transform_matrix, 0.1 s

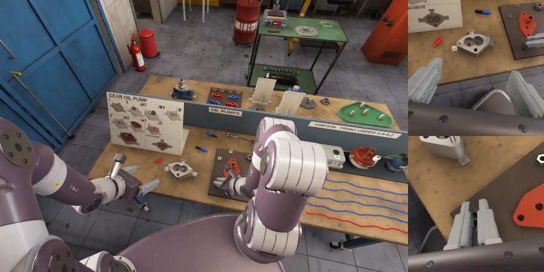R 339 -197 78, 56 35 -75, 53 -85 0, 11. L 359 94 283, 45 -51 -73, -75 -66 -1, 94. Base. Camera 14 -24 907, 58 -18 -79, -30 -95 0
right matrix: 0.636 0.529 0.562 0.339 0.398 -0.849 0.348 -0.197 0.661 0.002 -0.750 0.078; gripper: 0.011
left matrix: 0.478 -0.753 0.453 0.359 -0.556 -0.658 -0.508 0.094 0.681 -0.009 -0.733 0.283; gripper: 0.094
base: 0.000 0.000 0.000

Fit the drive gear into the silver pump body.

right matrix: 0.620 0.551 0.558 0.350 0.416 -0.835 0.361 -0.184 0.665 0.008 -0.747 0.117; gripper: 0.007
left matrix: 0.477 -0.753 0.454 0.358 -0.555 -0.658 -0.509 0.094 0.682 -0.010 -0.732 0.283
